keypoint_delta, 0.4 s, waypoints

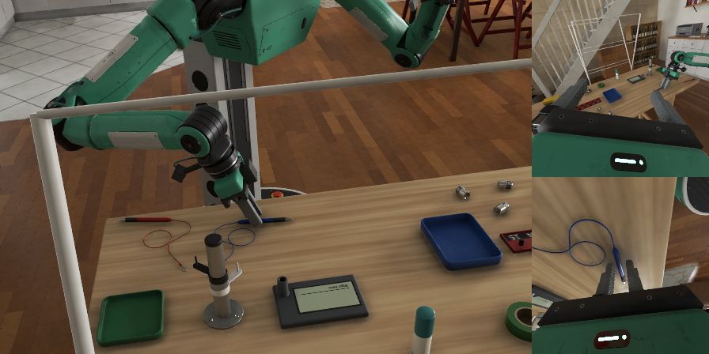R -55 624 850, 39 92 1, -3 1 100, 21. L 362 312 1191, -33 7 -94, -89 30 34, 110. Camera 642, -3 53 85, 100 5 0

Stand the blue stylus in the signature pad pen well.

R500503500 L500500500500500500500500500
